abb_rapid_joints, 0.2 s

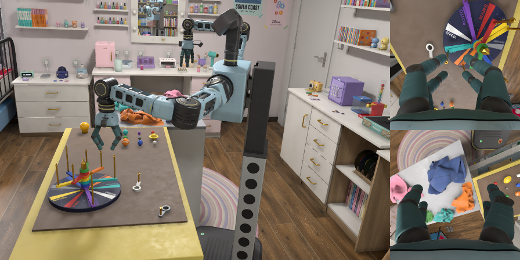R joints 15 130 -8 102 -50 91 94, 354 -442 371, 0 0 -100, 0 100 0, 112, tips 19 -66 131, 19 66 131, -19 66 131, -19 -66 131. L joints 69 83 -60 94 -93 99 27, 430 487 212, 2 2 -100, 96 29 2, 28, tips 19 22 131, 19 -22 131, -19 -22 131, -19 23 132. Torso joints 723. Base. Camera -133 1639 766, 18 -92 -36, -98 -22 5
T_ROB_R: MoveAbsJ [14.8,129.6,-8.0,102.1,-50.4,91.1,94.3], vmax, fine, tool0;
T_ROB_R: g_MoveTo 111.7;
T_ROB_R: Set_thumb [18.6,-65.9,131.2];
T_ROB_R: Set_index [18.6,65.7,131.2];
T_ROB_R: Set_middle [-18.6,65.7,131.2];
T_ROB_R: Set_ring [-18.6,-65.7,131.2];
T_ROB_L: MoveAbsJ [69.0,82.9,-59.8,94.4,-93.2,98.8,27.3], vmax, fine, tool0;
T_ROB_L: g_MoveTo 28.3;
T_ROB_L: Set_thumb [18.6,22.3,131.4];
T_ROB_L: Set_index [18.6,-22.2,130.8];
T_ROB_L: Set_middle [-18.6,-22.4,131.1];
T_ROB_L: Set_ring [-18.6,22.6,131.6];
Set_torso [723.3];
Set_base [0.0,0.0,0.0];

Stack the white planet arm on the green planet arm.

T_ROB_R: MoveAbsJ [14.5,129.6,-7.8,102.0,-50.5,91.0,94.3], vmax, fine, tool0;
T_ROB_L: MoveAbsJ [62.6,96.3,-63.8,111.8,-88.0,87.8,29.6], vmax, fine, tool0;
T_ROB_L: Set_thumb [18.6,22.2,131.4];
T_ROB_L: Set_index [18.6,-22.1,130.8];
T_ROB_L: Set_middle [-18.6,-23.0,131.4];
T_ROB_L: Set_ring [-18.6,22.2,131.6];
Set_base [0.1,0.0,0.0];
